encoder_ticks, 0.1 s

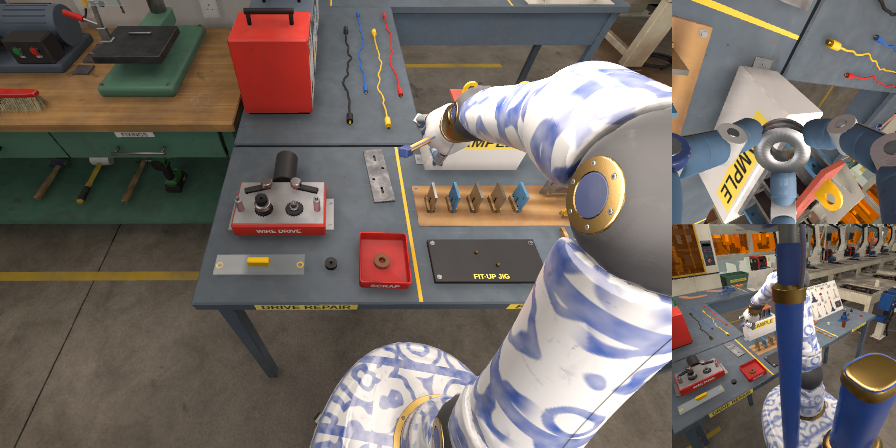R joints -4 9 1 115 -1 12 0, 613 48 1062, 70 6 -71, 71 6 70, 30, tips 0 -24 146, 19 11 145, -20 11 145. Torso joints 507. Base. Camera 13 163 1522, 58 10 -81, 17 -99 0
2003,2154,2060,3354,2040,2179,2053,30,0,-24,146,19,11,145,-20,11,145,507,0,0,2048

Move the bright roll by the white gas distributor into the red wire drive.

1996,2153,2057,3354,2037,2183,2061,16,0,-11,139,4,2,137,-3,2,136,507,0,0,2048
